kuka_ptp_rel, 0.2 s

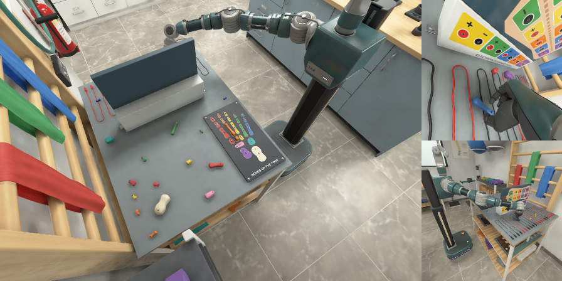R joints 72 66 -84 32 133 -62 -93, 553 -618 828, 13 -16 -98, 76 66 0, 12, tips 15 28 124, 15 65 125, 6 43 74, -10 40 66, -22 39 60. Torso joints 638. Base. Camera 878 309 1692, -26 -41 -88, -82 58 -2

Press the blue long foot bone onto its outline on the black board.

PTP_REL {A1 -1.37, A2 -0.87, A3 0.71, A4 -1.30, A5 0.61, A6 0.27, A7 -1.08}
GRIP(11.8)
